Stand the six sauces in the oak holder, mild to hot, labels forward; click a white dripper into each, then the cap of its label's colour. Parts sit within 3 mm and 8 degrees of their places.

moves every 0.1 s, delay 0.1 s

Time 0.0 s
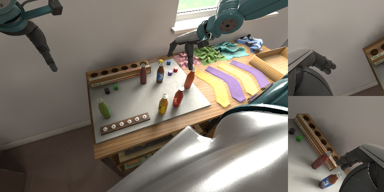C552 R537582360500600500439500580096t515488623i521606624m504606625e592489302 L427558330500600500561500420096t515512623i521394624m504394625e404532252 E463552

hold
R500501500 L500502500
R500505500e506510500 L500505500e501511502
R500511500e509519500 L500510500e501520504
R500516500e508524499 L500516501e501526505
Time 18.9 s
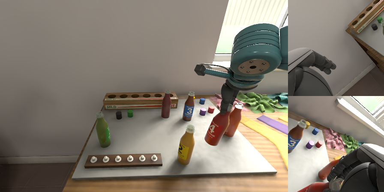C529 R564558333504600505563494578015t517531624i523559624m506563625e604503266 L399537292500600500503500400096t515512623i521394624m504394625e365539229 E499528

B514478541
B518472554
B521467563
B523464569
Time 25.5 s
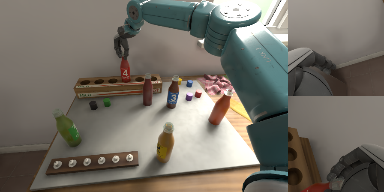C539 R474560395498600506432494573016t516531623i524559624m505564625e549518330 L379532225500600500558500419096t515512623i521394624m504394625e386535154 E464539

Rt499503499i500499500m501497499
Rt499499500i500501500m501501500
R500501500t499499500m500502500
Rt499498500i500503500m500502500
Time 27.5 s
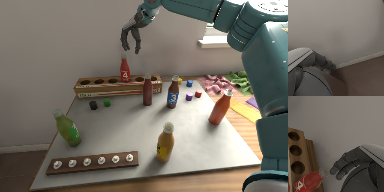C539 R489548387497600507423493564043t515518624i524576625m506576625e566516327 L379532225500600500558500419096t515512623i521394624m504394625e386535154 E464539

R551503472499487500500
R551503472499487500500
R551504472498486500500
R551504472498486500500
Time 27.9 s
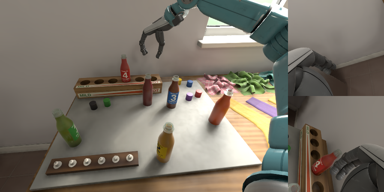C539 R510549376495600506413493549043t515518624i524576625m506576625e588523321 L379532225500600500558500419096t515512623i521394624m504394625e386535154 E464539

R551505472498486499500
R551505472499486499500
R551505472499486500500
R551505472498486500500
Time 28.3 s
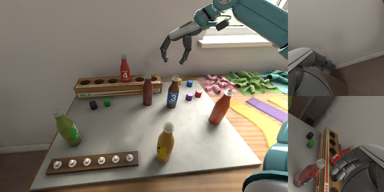C539 R528550365495600504406494533043t515518624i524576625m506576625e603534312 L379532225500600500558500419096t515512623i521394624m504394625e386535154 E464539

R551506472498487499500
R551507473499487499500
R551507473499487499500
R550508473498487499500e512521480
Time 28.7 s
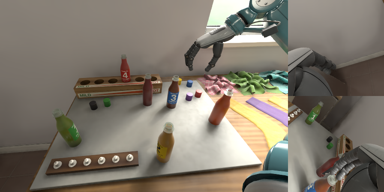C539 R552553352494600502401494512043t515518624i524576625m506576625e612546303 L379532225500600500558500419096t515512623i521394624m504394625e386535154 E464539

R547510474498488499500
R542513477499490499500
R530513484499493499500
R517511491499495499500
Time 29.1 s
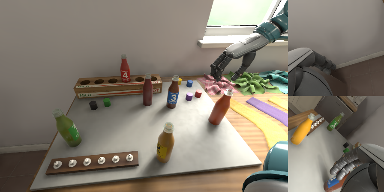C539 R571557342494600501400494496043t515518624i524576625m506576625e616555295 L379532225500600500558500419096t515512623i521394624m504394625e386535154 E464539

R507507496
R502503499
hold
hold
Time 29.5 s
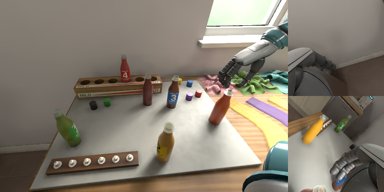C539 R576560339495600500401495491043t515518624i524576625m506576625e617558293 L379532225500600500558500419096t515512623i521394624m504394625e386535154 E464539

R500499500500495500500
R500498500500490500500
R500499501500484500500
R501500500500479500500e499481508
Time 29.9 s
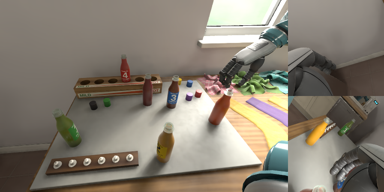C539 R576560339495600499401495484043t515518624i524576625m506576625e617556294 L379532225500600500558500419096t515512623i521394624m504394625e386535154 E464539

R501500500500481500500e501478505
R500501500500486500500e501481504
R499501501500492500500
hold
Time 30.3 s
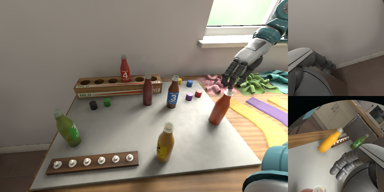C539 R576560339495600498409495458043t515518624i524576625m506576625e616549296 L379532225500600500558500419096t515512623i521394624m504394625e386535154 E464539

hold
R501506499
R501514499
R501524500
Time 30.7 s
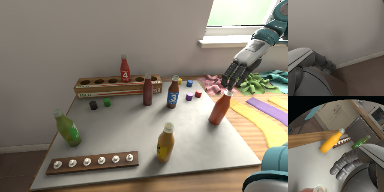C539 R576561339495600498410495457043t515518624i524576625m506576625e616548296 L379532225500600500558500419096t515512623i521394624m504394625e386535154 E464539

R501529500
R500526500e505502491
R500518500e503502493
R500509500e501501498
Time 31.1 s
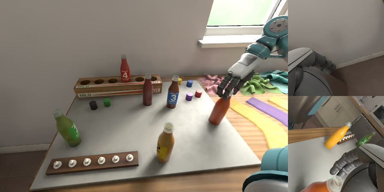C539 R576571339495600498410495457043t515518624i524576625m506576625e618551293 L379532225500600500558500419096t515512623i521394624m504394625e386535154 E464539

hold
R500501500
Rt500504500i500497500m500497500
Rt500506500i500495500m500495500
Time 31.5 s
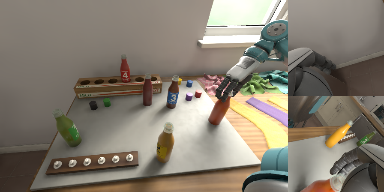C539 R576574339495600498410495457043t515518624i524576625m506576625e618551292 L378533225500600500558500419096t515512623i521394624m504394625e386535154 E464539

hold
Rt500505500i500495500m500495500
Rt500504500i500495500m500495500
Rt500504500i500495500m500495500
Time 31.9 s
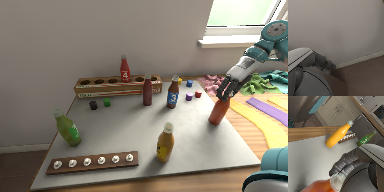C539 R576574339495600498410495457032t515524624i524571625m506571625e619552292 L378533225500600500558500419096t515512623i521394624m504394625e386535154 E464539

Rt500504500i500495500m500495500
Rt500504500i500495500m500495500
Rt500505500i500495500m500495500
Rt500500499i500495500m501500500
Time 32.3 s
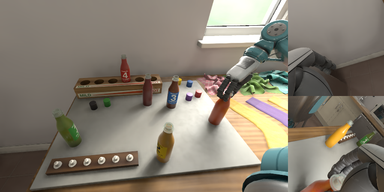C539 R576574339495600498410495457022t515528625i524564625m506565625e619552292 L378533225500600500558500419096t515512623i521394624m504394625e386535154 E464539

Rt500506498i499498499m500498499
Rt501513496i499496498m500495497
Rt501516496i499495498m499493497
Rt501511497i499495498m499495498
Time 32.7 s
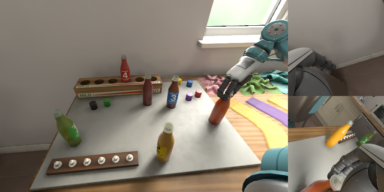C539 R576574339495600498410495457019t515529624i524563625m507564625e619551292 L378533225500600500558500419096t515512623i521394624m504394625e386535154 E464539

hold
Rm500494498
Rt501511497
hold
R500497500t501512497i499494499
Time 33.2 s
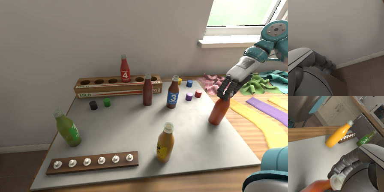C539 R576574339495600498410495457019t515530624i524563625m506564625e619551292 L378533225500600500558500419096t515512623i521394624m504394625e386535154 E464539

R500491500500502500500
R496485506500508500500t501513496i499493498m500493497
R490481516500517500500t501515496i499492498m500492497
R484479525500526500500
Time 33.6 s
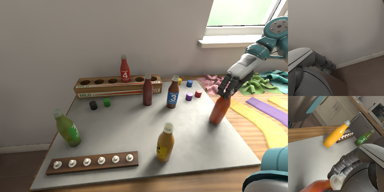C539 R576571340495600498408495462019t515530624i524563625m506564625e618551293 L378533225500600500558500419096t515512623i521394624m504394625e386535154 E464539

R480480530500531500500
R477483532500533500500m499492497
R475485531501533500500
R474486530501533500500
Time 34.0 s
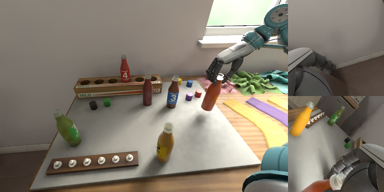C539 R568564352495600499400495502019t515530624i524563625m507564625e616549297 L378533225500600500558500419096t515512623i521394624m504394625e386535154 E464539

R474487528501533500500
R473489528501534500500
R473489527501534500500
R472489525501533500500
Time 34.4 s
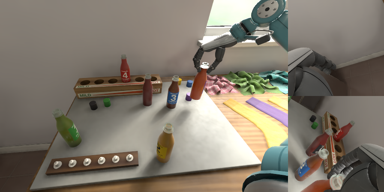C539 R557559364496600502413496548018t515530624i524563625m506564625e614545301 L378533225500600500558500419096t515512623i521394624m504394625e386535154 E464539

R472490525501533500500
R471491524501534500500
R470492524501534500500
R469492524501533500500
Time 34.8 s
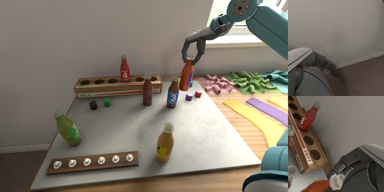C539 R546555375498600503445496583018t515530624i524563625m506564625e608539309 L378533225500600500558500419096t515512623i521394624m504394625e386535154 E464539

R469492524501533500500e465478528
R468492523501534500500
R466493523500534500500
R464494523500533500500
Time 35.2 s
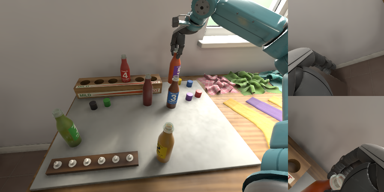C539 R533552385500600505490495599018t515530624i524563625m506564625e593529320 L379532225500600500558500419096t515512623i521394624m504394625e386535154 E464539

R462495522501533500500
R462497521501532500500
R464500520501530499500
R471502515501525499500
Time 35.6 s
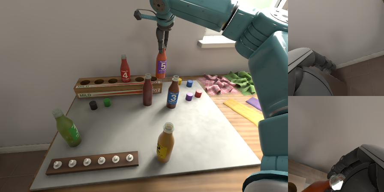C539 R517550394502600504537496593018t515530624i524563625m506564625e567520329 L379532225500600500558500419096t515512623i521394624m504394625e386535154 E464539

R482505509501517500500
R492504503500509500500
R498502501
hold
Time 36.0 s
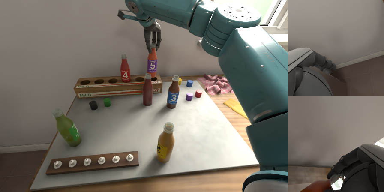C539 R509552398503600504560495580018t515530624i524563625m506564625e548519330 L379532225500600500558500419096t515512623i521394624m504394625e386535154 E464539

R501499500501500500500
R501499500
hold
B501501500
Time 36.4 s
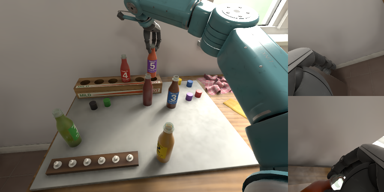C539 R509552399503600504560495580018t515530624i524563625m506564625e547519330 L379532225500600500558500419096t515512623i521394624m504394625e386535154 E464539

B505509499
B513521499
B520531498
B521533498
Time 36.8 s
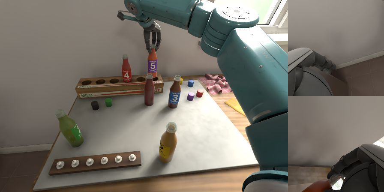C539 R509552399503600504560495580018t515530624i524563625m506564625e546519330 L378532225499600500558500419096t515512623i521394624m504394625e385535154 E464539

B516525498
B507511499
hold
hold
